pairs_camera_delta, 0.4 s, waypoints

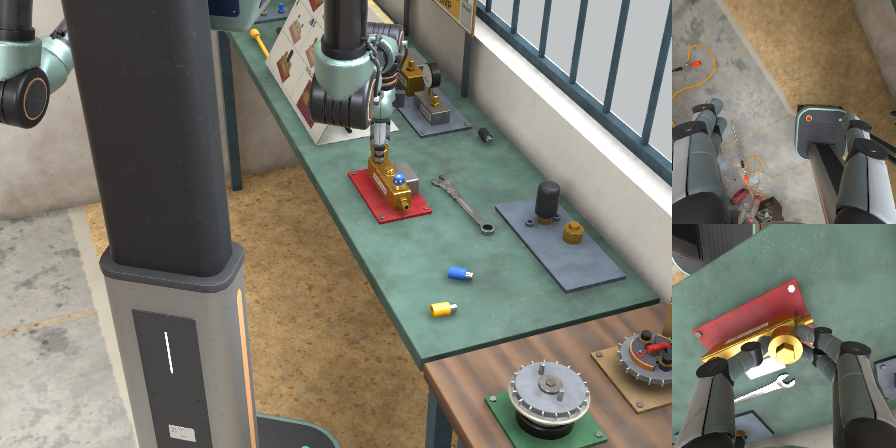R 87 -146 1844, 1 81 59, 6 -59 81, 25, tips 0 -21 144, 12 20 145, -12 21 146. L -409 -265 1809, 0 63 78, 97 20 -16, 126, tips 0 75 145, 12 -74 147, -12 -74 147. Base. Camera 1043, -1 -81 -59

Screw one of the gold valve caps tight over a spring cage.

R: position x=+1 y=-1 z=+1 rotation rx=+0.2 ry=+41.5 rz=+29.9 grip=-14 thumb thumb_x=+0 thumb_y=+29 thumb_z=-14 index index_x=+0 index_y=-21 index_z=-8 middle middle_x=+0 middle_y=-24 middle_z=-9 | L: position x=+0 y=+0 z=+0 | base forward=+0 left=+0 turn_left=+0.0
